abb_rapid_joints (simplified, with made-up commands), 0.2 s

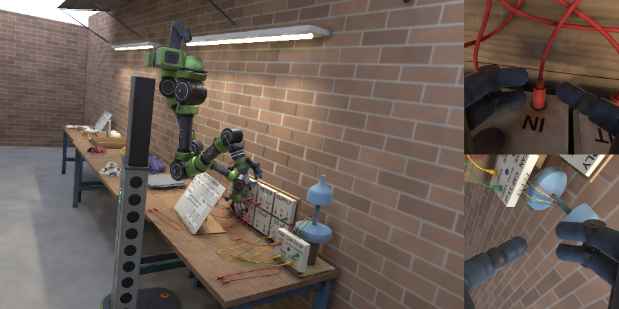R joints 59 -4 140 0 -105 -91, 360 -507 419, 75 1 -66, 48 69 55, 25, tips 0 -21 130, 12 20 131, -12 20 131. L joints -34 22 51 -26 -90 -41, 507 -17 59, 14 -14 -98, -14 98 -16, 24, tips 0 21 130, 12 -20 131, -12 -20 130. Torso joints 822. Base. Camera -336 -1843 808, 38 91 -19, 93 -36 13
T_ROB_R: MoveAbsJ [58.9,-4.2,139.8,0.4,-104.6,-90.7], v10, fine, tool0;
T_ROB_R: g_MoveTo 24.7;
T_ROB_R: Set_thumb [0.0,-21.4,129.7];
T_ROB_R: Set_index [11.5,20.5,130.7];
T_ROB_R: Set_middle [-11.5,20.2,131.0];
T_ROB_L: MoveAbsJ [-34.1,21.5,51.0,-26.0,-90.2,-40.7], v10, fine, tool0;
T_ROB_L: g_MoveTo 24.4;
T_ROB_L: Set_thumb [0.0,21.4,129.7];
T_ROB_L: Set_index [11.5,-20.0,130.5];
T_ROB_L: Set_middle [-11.5,-20.3,130.3];
Set_torso [822.2];
Set_base [0.0,0.0,0.0];

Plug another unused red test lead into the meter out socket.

T_ROB_R: MoveAbsJ [56.6,-3.9,138.7,0.1,-103.7,-90.9], v50, fine, tool0;
T_ROB_R: g_MoveTo 24.5;
T_ROB_R: Set_thumb [0.0,-22.0,129.6];
T_ROB_R: Set_index [11.5,21.0,131.0];
T_ROB_R: Set_middle [-11.5,20.1,131.1];
T_ROB_L: MoveAbsJ [-34.8,19.1,55.6,-25.6,-90.2,-40.9], v100, fine, tool0;
T_ROB_L: g_MoveTo 24.6;
T_ROB_L: Set_thumb [0.0,20.7,129.4];
T_ROB_L: Set_index [11.5,-19.6,130.6];
Set_base [0.1,0.0,0.0];
